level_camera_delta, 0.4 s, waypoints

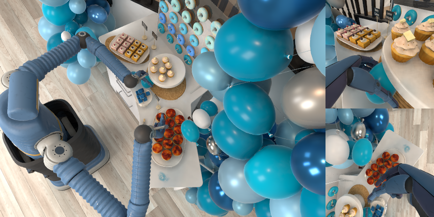R 111 1240 430, 29 42 86, 28 82 -50, 18, tips 16 17 145, 15 64 142, 6 36 80, -9 31 70. L 36 1537 819, 66 75 4, 35 -26 -90, 97, tips 16 15 141, 23 -97 142, 6 -95 143, -11 -92 138. Camera 1597, 8 93 37, 100 -9 0

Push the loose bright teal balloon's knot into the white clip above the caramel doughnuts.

R500500500500500500498t499501500i500500500m500499500r500500499 L413463507492507508481t500485504i499510500m500506499r500503500
